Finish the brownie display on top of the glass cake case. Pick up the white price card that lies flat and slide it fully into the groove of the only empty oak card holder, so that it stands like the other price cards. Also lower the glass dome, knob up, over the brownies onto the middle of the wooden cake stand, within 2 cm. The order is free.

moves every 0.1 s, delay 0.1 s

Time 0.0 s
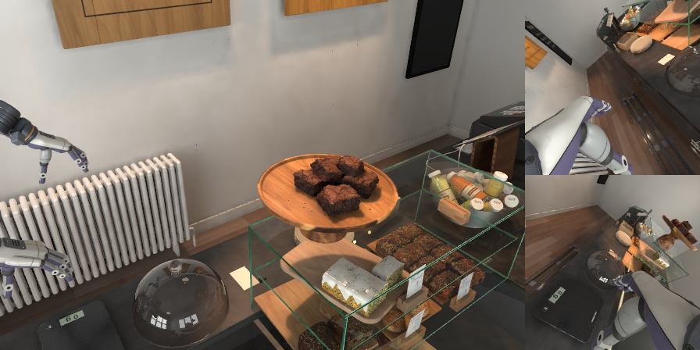C531 R375668418500600500583500556096t515488623i521606624m504606625r487607622l472604602e320664344 L355655513500600500417500444096t515512623i521394624m504394625r487393622l472396602e273632550

hold
R500498500 L500498500
R500493500e500493500 L500493500e500493500
R500487500e500487500 L500487500e500486500
R500480500e500480500 L500480500e500480500
R499476500e500475500 L499476500e500477499
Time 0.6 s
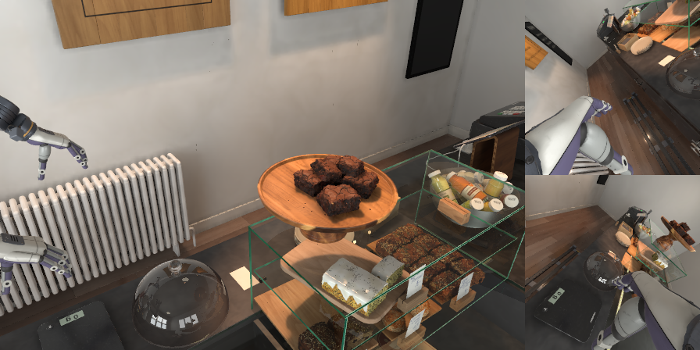C531 R375665418500600500583500556096t515488623i521606624m504606625r487607622l472604602e320661344 L355652513500600500417500444096t515512623i521394624m504394625r487393622l472396602e273629550

R500473500e501473499 L500473500e500476499
R500477500e501477500 L500477500e500479499
R500481500e500481500 L500481500e500482500
R500481500e500481500 L500481500e500481500
R500481500e500481500 L500481500e500481500
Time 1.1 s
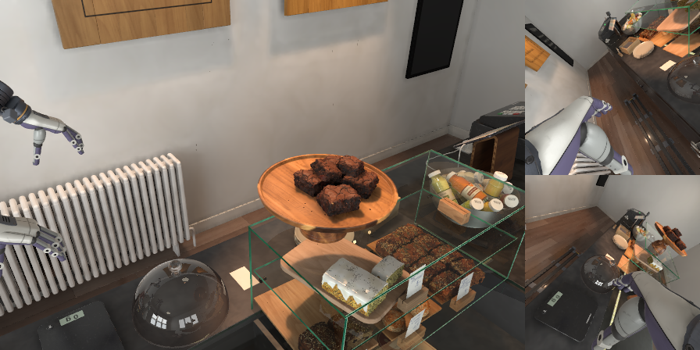C531 R375652418500600500583500556096t515488623i521606624m504606625r487607622l472604602e320649344 L355640513500600500417500444096t515512623i521394624m504394625r487393622l472396602e273618550

R500481500e500481500 L500481500e500481500
R500482500e500482500 L500482500e500481500
R500482500e500482500 L500482500e500482500
R500483500e500483500 L500483500e500483500
R501483500e500483500 L500483500e500483500
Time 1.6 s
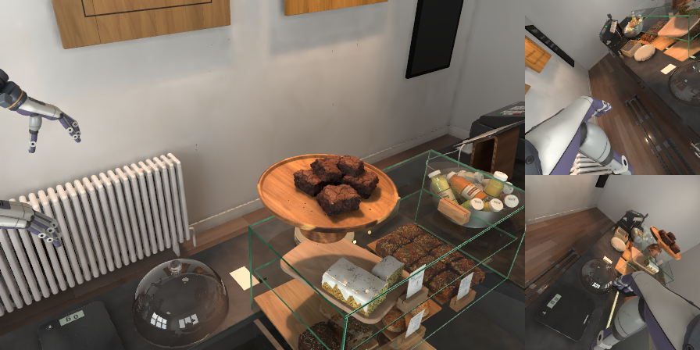C531 R375643418500600500583500556096t515488623i521606624m504606625r487607622l472604602e320639344 L355631513500600500417500444096t515512623i521394624m504394625r487393622l472396602e273608550

R500484500e500484500 L500484500e500484500
R500484500e500484500 L500484500e500484500
R500484500e500485500 L500484500e500484500
R500484500e500484501 L500484500e500484500
R500483500e500483500 L500483500e500482500
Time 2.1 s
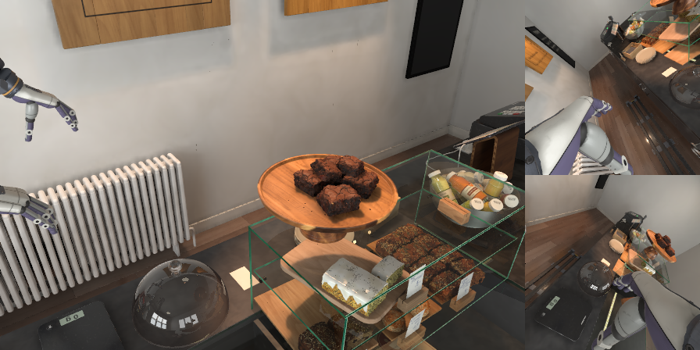C531 R375634418500600500583500556096t515488623i521606624m504606625r487607622l472604602e320631344 L355622513500600500417500444096t515512623i521394624m504394625r487393622l472396602e273600550

R500485500e499485500 L500486500e500484501
R500491500e499491501 L500491500e500487501
Re498497500
hold
hold
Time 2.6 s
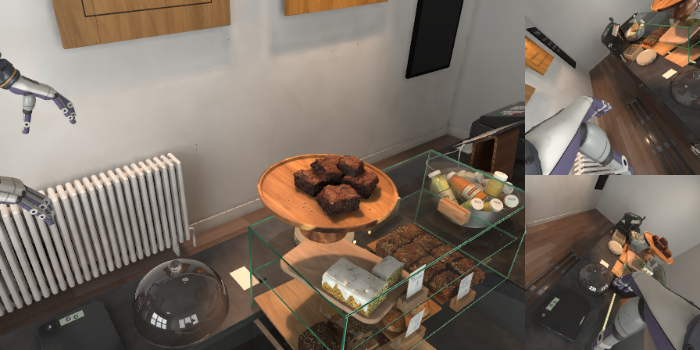C531 R375629418500600500583500556096t515488623i521606624m504606625r487607622l472604602e320625344 L355617513500600500417500444096t515512623i521394624m504394625r487393622l472396602e273593551

hold
hold
hold
B503500497
R500499500 B508500492
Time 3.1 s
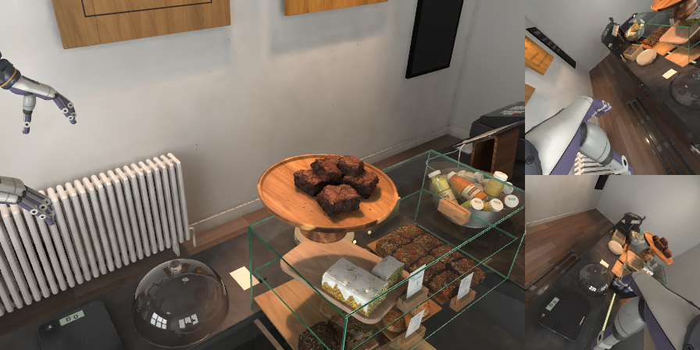C531 R375629418500600500583500556096t515488623i521606624m504606625r487607622l472604602e319625344 L355617513500600500417500444096t515512623i521394624m504394625r487393622l472396602e273593551

B514500485
B520500478
B526501472
B532501466
B538502460
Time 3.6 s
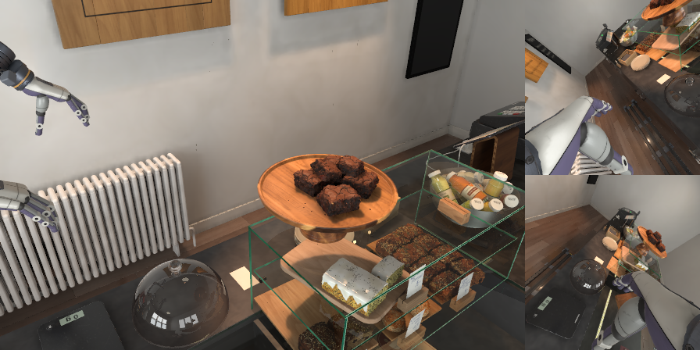C531 R381629412500600500587500550096t515488623i521606624m504606625r487607622l472604602e320625343 L367617508500600500413500450096t515512623i521394624m504394625r487393622l472396602e286593552

B544504454
B549506450
B554509446
B559511441
B562514438
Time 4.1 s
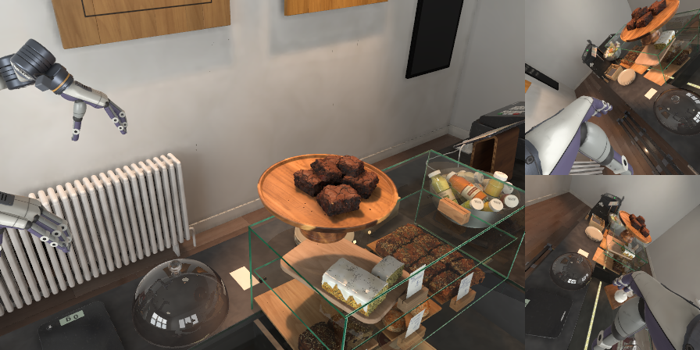C531 R392629400500600500594500533096t515488623i521606624m504606625r487607622l472604602e320625342 L397617497500600500406500467096t515512623i521394624m504394625r487393622l472396602e323593554

B564519435
L501500500 B565523434
B568526431
B568530430
B566534430
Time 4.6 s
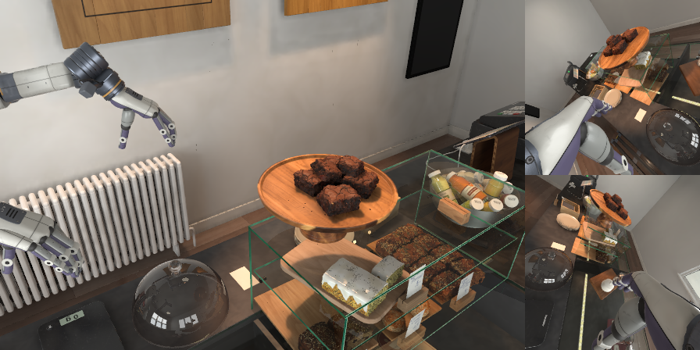C531 R402629389500600500599500512096t515488623i521606624m504606625r487607622l472604602e319625349 L427617482500600500401500488096t515512623i521394624m504394625r487393622l472396602e372593553

B563537431
B561540431
B556542433
B551542437
B547542439
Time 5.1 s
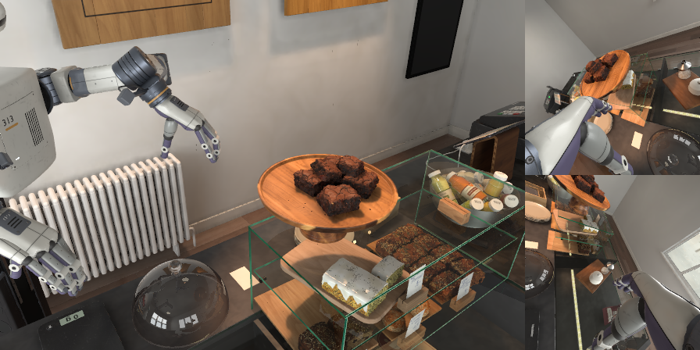C531 R406629382500600500599500483096t515488623i521606624m504606625r487607622l472604602e315625365 L457617465500600500401500516096t515512623i521394624m504394625r487393622l472396602e419593549

B542542442
B537540445
B533538450
B527534456
B522531460
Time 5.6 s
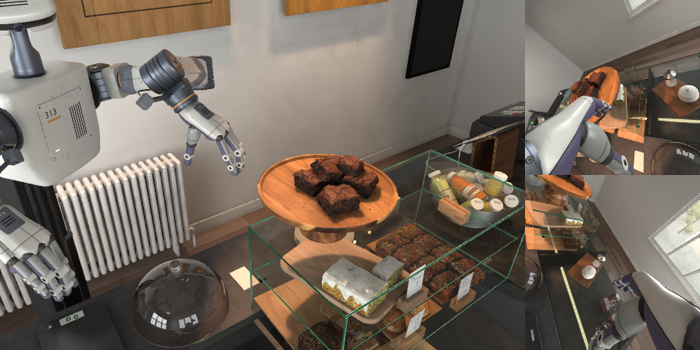C531 R404629382500600500593500464096t515488623i521606624m504606625r487607622l472604602e311625384 L470617453500600500407500536096t515512623i521394624m504394625r487393622l472396602e451593543

B517527466
B514522472
B511517478
B507512485
B503507492
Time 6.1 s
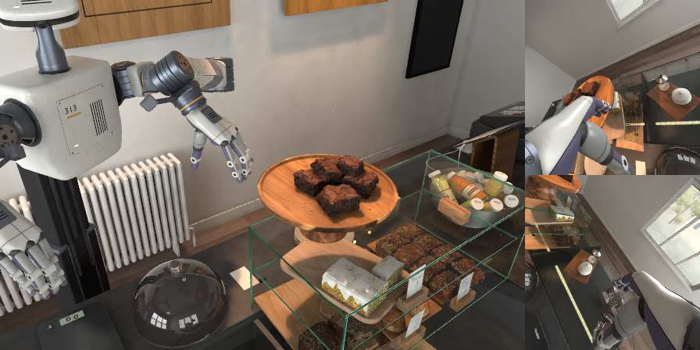C531 R400629385500600500589500454096t515488623i521606624m504606625r487607622l472604602e308625397 L473617448500600500411500546096t515512623i521394624m504394625r487393622l472396602e466593538

B501503497
B502503495
B505509489
B508515481
B511521474
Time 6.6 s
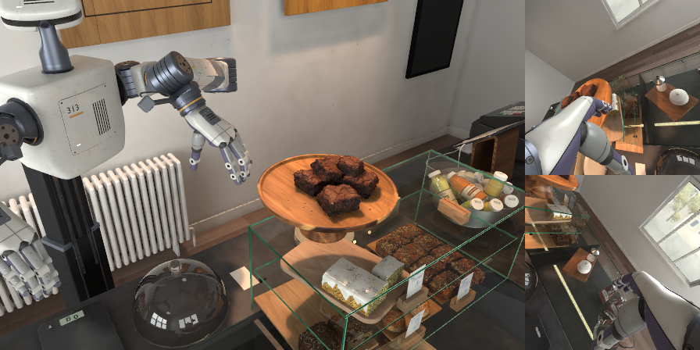C531 R397629385500600500587500451096t515488623i521606624m504606625r487607622l472604602e307625400 L473616446500600500413500549096t515512623i521394624m504394625r487393622l472396602e469593537

B513527468
B515533463
B517538457
B518543452
B518549447
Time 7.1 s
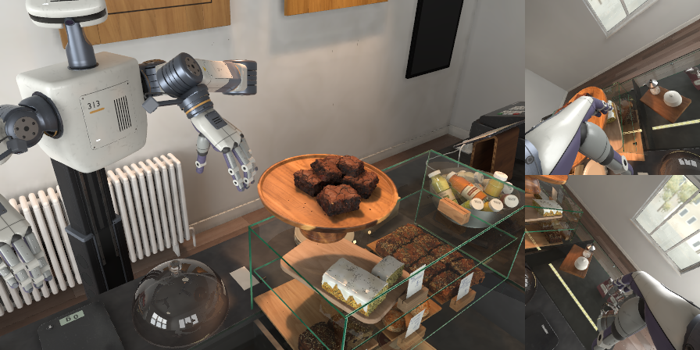C531 R392629391500600500580500440096t515488623i521606624m504606625r487607622l472604602e305625416 L475617441500600500420500560096t515512623i521394624m504394625r487393622l472396602e482593531

B518554443
B517559439
B514563436
B512567434
B510571431
